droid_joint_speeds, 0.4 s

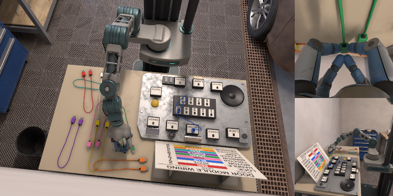R joints 92 -89 53 71 -14 20 -55, 698 -115 46, 59 20 -78, 32 83 45, 11, tips 0 -21 156, 23 0 156, 0 10 151, -9 0 151. Torso joints 594. Base. Camera 830 6 1074, -38 -3 -93, -11 99 1

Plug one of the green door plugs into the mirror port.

[-0.23, 0.43, -0.24, -0.05, -0.53, 0.48, 1.27, 1.00, 0.000, 0.000, 0.000, 0.000, 0.000, 0.000, 0.000, 0.000, 0.000, 0.000, 0.000, 0.000, 0.000, 0.000, 0.000, 0.000]
